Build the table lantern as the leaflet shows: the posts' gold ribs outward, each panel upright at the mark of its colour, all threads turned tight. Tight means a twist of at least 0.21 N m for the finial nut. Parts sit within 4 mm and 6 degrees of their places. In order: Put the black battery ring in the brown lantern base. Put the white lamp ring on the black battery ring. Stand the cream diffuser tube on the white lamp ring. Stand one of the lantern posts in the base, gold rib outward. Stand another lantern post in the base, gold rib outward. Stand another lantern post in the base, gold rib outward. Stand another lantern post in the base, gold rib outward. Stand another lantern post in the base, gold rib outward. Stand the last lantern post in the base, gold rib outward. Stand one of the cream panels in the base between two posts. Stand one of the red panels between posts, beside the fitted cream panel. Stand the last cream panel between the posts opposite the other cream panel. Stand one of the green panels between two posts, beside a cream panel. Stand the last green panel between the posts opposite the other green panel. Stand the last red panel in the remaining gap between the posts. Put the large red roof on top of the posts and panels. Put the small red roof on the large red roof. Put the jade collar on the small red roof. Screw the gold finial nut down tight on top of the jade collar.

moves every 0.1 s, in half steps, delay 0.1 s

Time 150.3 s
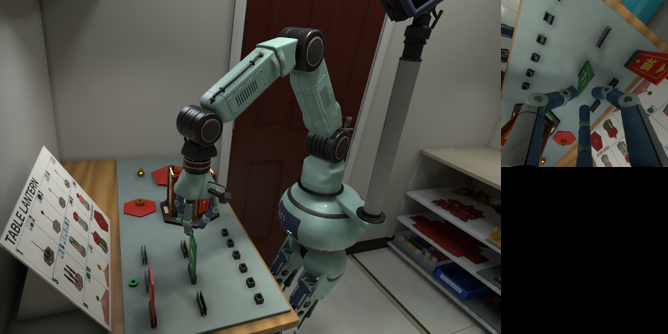C524 R481613413500600500408500461026t500479646i518511647m482511647e534509468

hold
hold
hold
R500516500500502500500
R500528500
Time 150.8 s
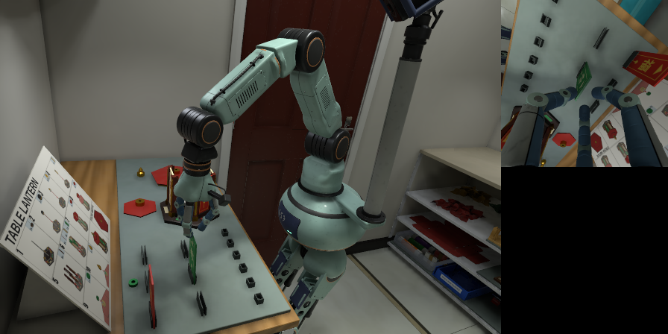C524 R481614412500600500408500462026t500479646i518511647m482511647e534509467

R500530500
R501524502
R501518502
R500512500
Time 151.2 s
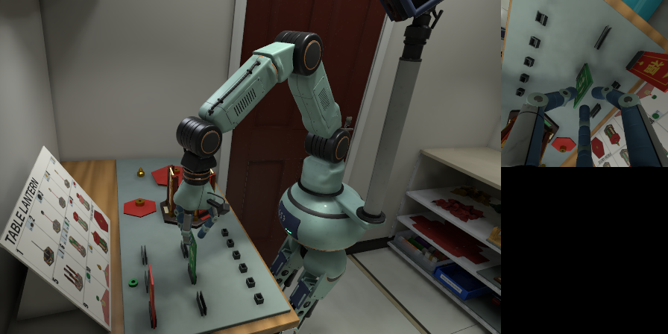C524 R481619412500600500407500462026t500479646i518511647m482511647e533511466

R500506500
hold
hold
Rt500505500i496497500m504497500
hold
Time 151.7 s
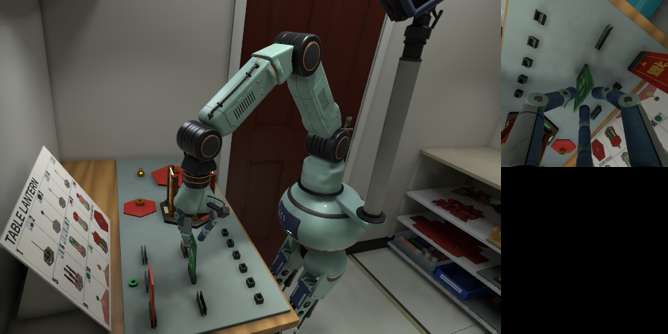C524 R481621412500600500407500462026t500479646i518511647m482511647e532512466

Rt500505500i495497500m504498500
Rt500505500i495497500m505498500
Rt500505500i495497500m505498500
Rt500505500i495497500m504497500
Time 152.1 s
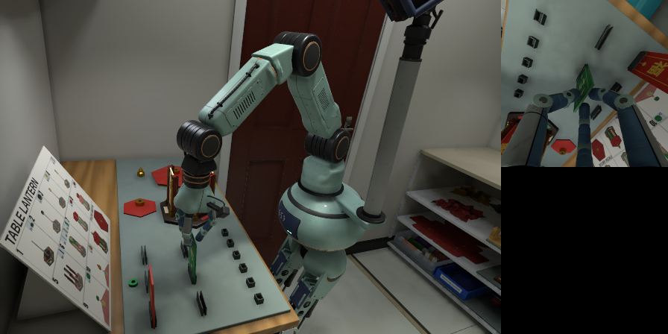C524 R481621412500600500407500462015t500485646i513507647m486508647e532512466

Rt500505500i495497500m505497500
Rt500499500i499500500m505497500
Rt500499499i500500499m505497499
R500502500m506496499
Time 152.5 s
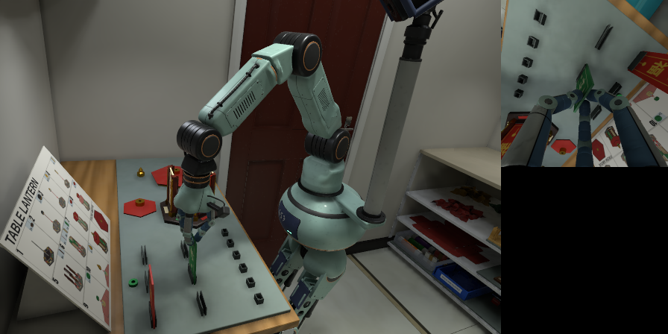C524 R481621412500600500407500462006t500488647i509506648m491506648e532512466

Rt500510496i489493494m509494494
Rt500517492i481489488m516490487
R500496500t500521489i476486482m522487481
R500480500m521487482
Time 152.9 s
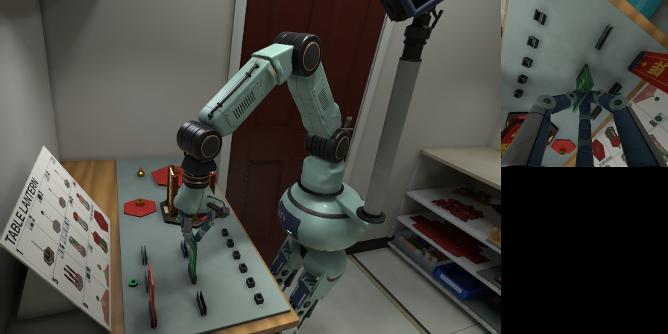C524 R481621412500600500407500462001t500489646i506504646m495504646e532512465

R498462504500504500500i478486483
R495446522500522500500
R490440544499542498500
R485438563499558498500
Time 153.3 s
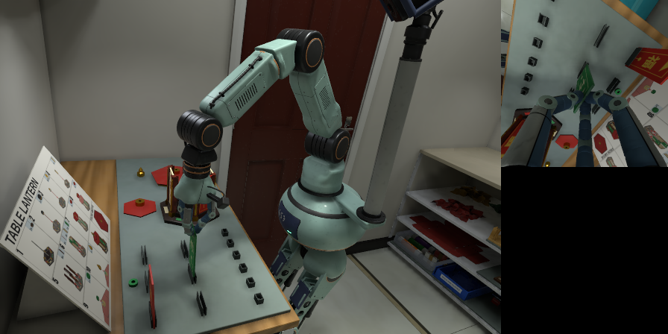C524 R481614414500600500405499469000t500490646i506504645m495504646e534509469

R482444570500566500500
R482446570502568499500
R484444572502570499500
R482444570500568500500
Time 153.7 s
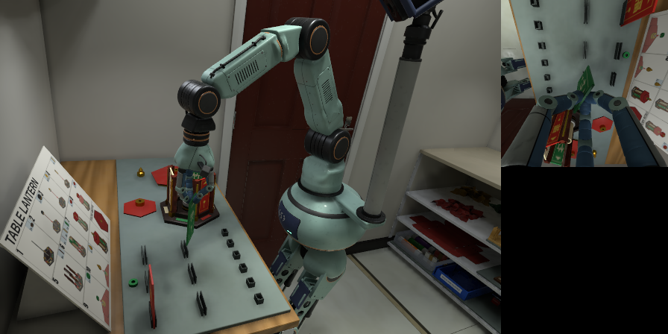C524 R477601429500600499402500518000t500490646i506504645m495504646e538502479

R482444573500570500500
R484448572502568499500
R482452570502568499500
R481458568502568499500
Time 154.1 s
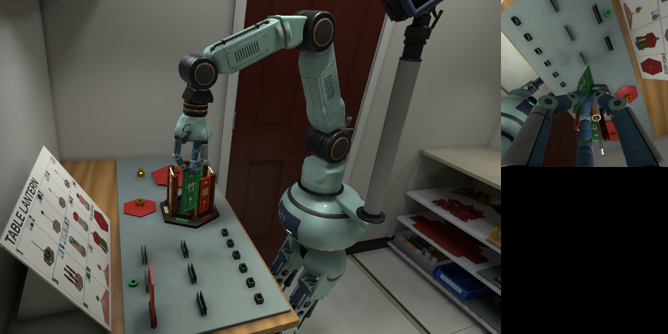C524 R473589445500600499424500565000t500490646i506504645m495504646e543497488

R482462573502568499500
R484470572500568500500
R484478569500566500500
R485486559502558499500
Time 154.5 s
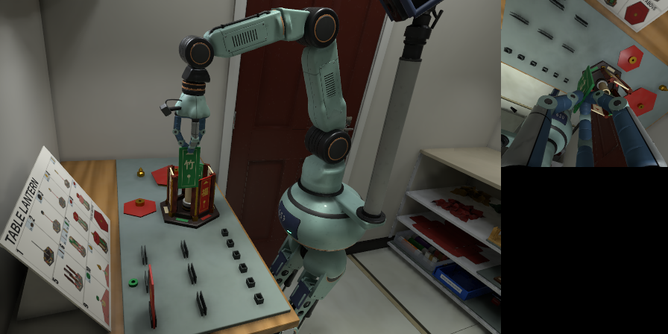C524 R469580461500600499468501595000t500490646i506504645m495504646e546494495

R486494549502550499500
R490498537500536500500
R494500525501524502500
R496502517503516501500
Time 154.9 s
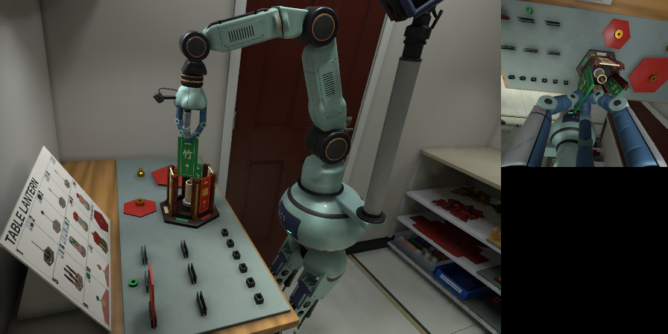C524 R467578472500600499505501600000t500490646i506504645m495504646e547494498

R497502511502510499500
hold
hold
hold
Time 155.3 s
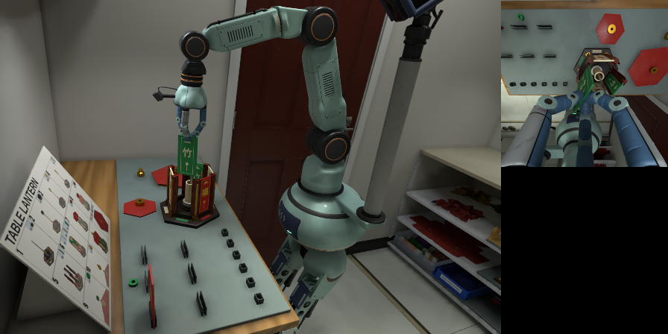C524 R466579475500600500514500599000t500490646i506504645m495504646e547494498

R500502500
R498506501499500503500
R498510501499502503500
R499510503498502501500
R498510501
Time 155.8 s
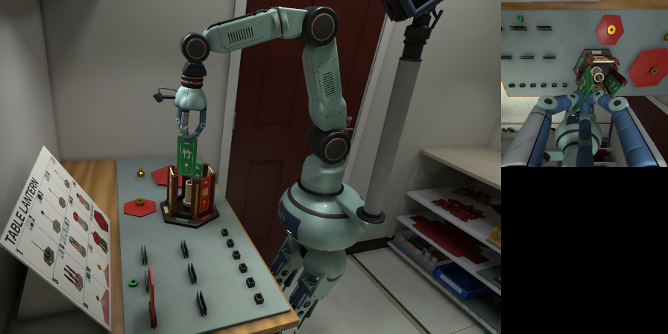C524 R466580475499600500514500599000t500490646i506504645m495504646e547494498

R498512501
R500512500
R500510500
R500510500
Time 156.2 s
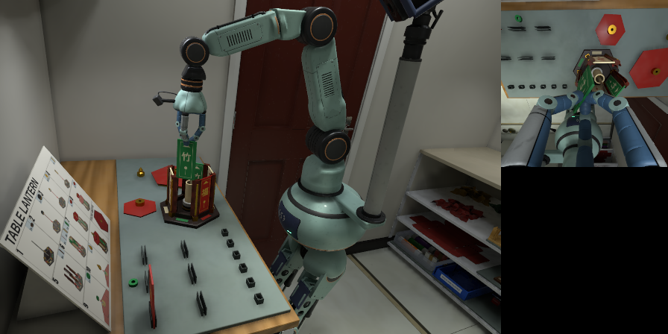C524 R466583475499600499515501599000t500490646i506504645m495504646e546494498

R500508500
hold
hold
R500518500
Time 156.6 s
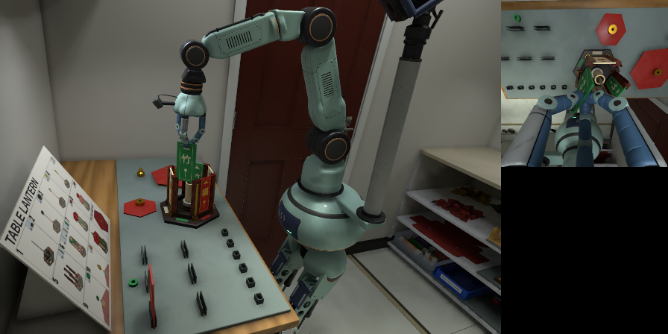C524 R466584475499600499515501599000t500490646i506504645m495504646e546494498

R500538500
R500554500
R500564500
R500566500
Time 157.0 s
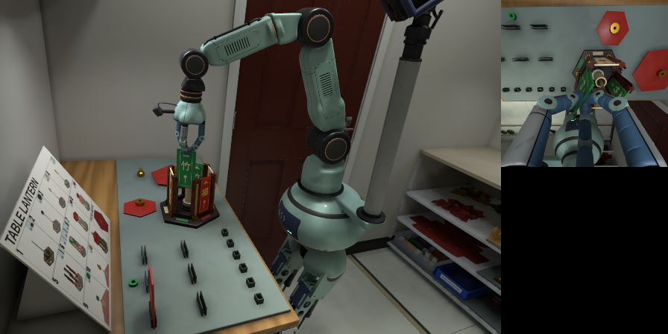C524 R466592475499600499515501599000t500490646i506504645m495504646e543495497

R500564500
R500558500
R501550502
R501538502
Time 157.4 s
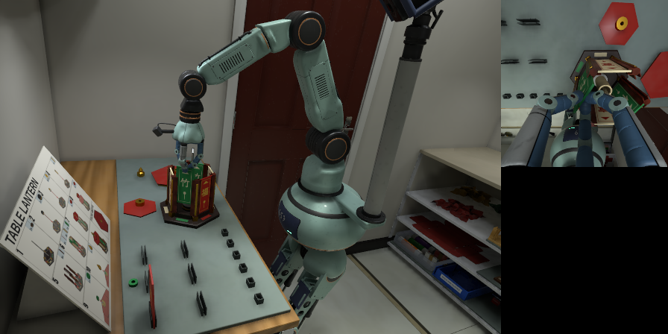C524 R466606475499600499515501599000t500490646i506504645m495504646e538498496

R502530499
R500520500
R500512500
R500508500
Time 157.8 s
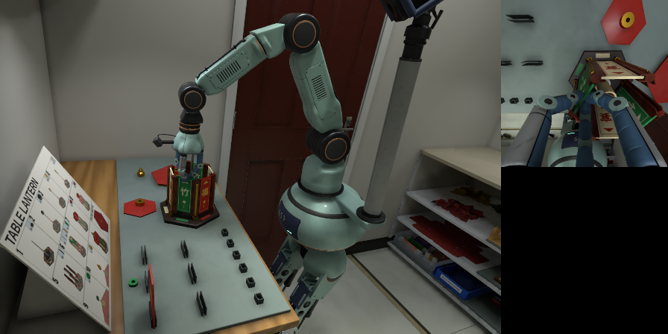C524 R466613475499600499515501599000t500490646i506504645m495504646e534500495

hold
hold
hold
Rt500510495i488493493m511493493
Rt500501500i499500500m501500500
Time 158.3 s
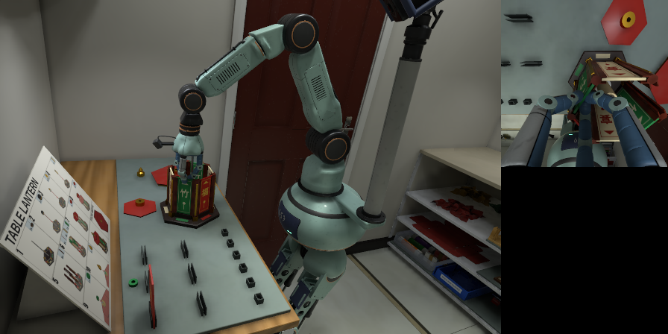C524 R466614475499600499515501599000t500490646i506504645m495504646e534500495

Rt500498500i502501500m498501500
R500496500t500496499i503502499m497502499
R500480500t500490499i509504499m490505499
R500462493501496502500t500488499i510504500m490505500
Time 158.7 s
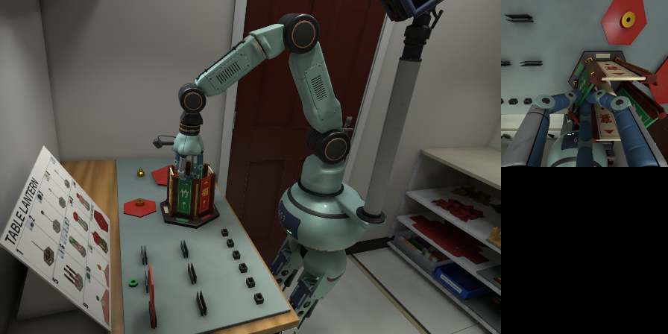C524 R466613475499600499515501599007t500486646i508506645m492506646e534500495

R500462462501478502500t500494500i509504501m491504501
R500474429500456500500t500499501
R500492406500442500500i502501501
R498504395500434500500
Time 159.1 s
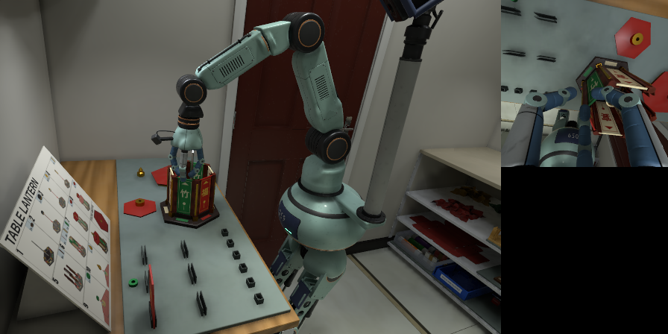C524 R466606464498600499492500600026t500478646i518511646m483511646e537499493

R499510390500430500500
R500512391500432500500
R501512388500432500500m499500500
R500510391500432500500
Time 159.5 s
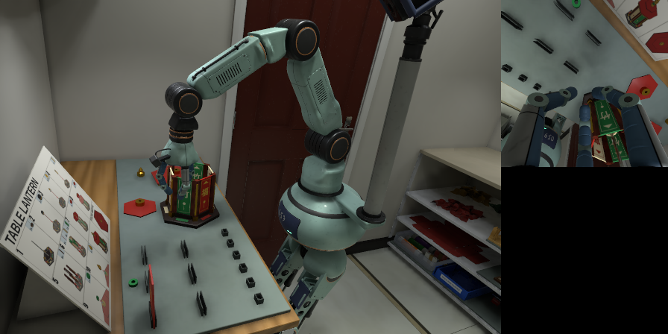C524 R466608440499600500442500581026t500479647i518511647m482511646e532504482

R500510394500432500500
R499510392498432501500
R499512390497432499500
R500512391500432500500
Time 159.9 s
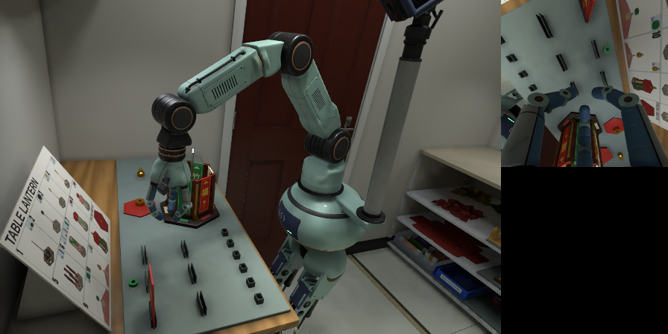C524 R466610415499600500409500541027t500479647i518511647m481511646e528513470

R500510394500432500500
R501510393500432500500
R500510406498440501500
R499510420498450501500
